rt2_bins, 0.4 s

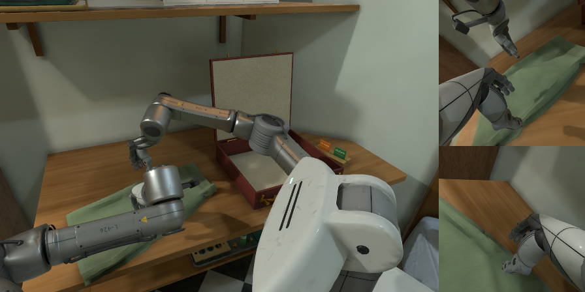R 765 -87 88, -7 -1 -100, 99 8 -7, 55, tips 13 16 134, 25 86 136, 6 88 135, -11 88 132. L 561 -12 81, 8 0 -100, -100 1 -8, 64, tips 12 -11 134, 25 -91 135, 7 -91 135, -11 -91 131. Base. Camera 3 216 659, 65 -55 -52, -64 -77 1

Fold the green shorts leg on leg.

0 140 141 104 128 128 130 116 128 127 128 128 129 128 128 128 128 128 128 128 126 109 103 128 126 128 99 128 128 128 128 128 128 128 128 128 128 128 128 128 128 128
